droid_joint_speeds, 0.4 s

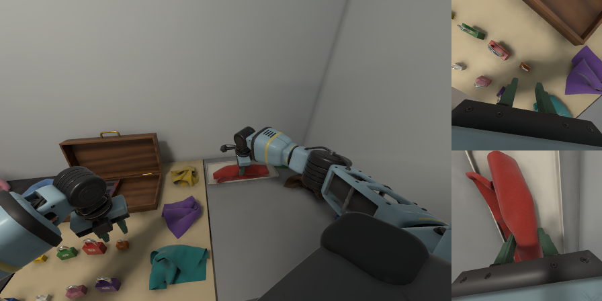R joints 86 39 -69 52 64 -73 -55, 650 -434 865, 22 -10 -97, 89 -38 24, 44. L joints 93 20 -79 84 70 -92 61, 547 88 928, 9 1 -100, 0 -100 -1, 36. Torso joints 465. Base. Head -31 34. Camera 151 -46 1401, 70 -43 -57, -52 -85 0

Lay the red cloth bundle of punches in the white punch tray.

[0.06, -0.27, 0.03, -0.60, 0.02, 0.15, -0.31, 0.65, 0.00, 0.00, 0.00, 0.00, 0.00, 0.00, 0.00, 0.67, 0.000, 0.000, 0.000, 0.000, 0.00, 0.00]
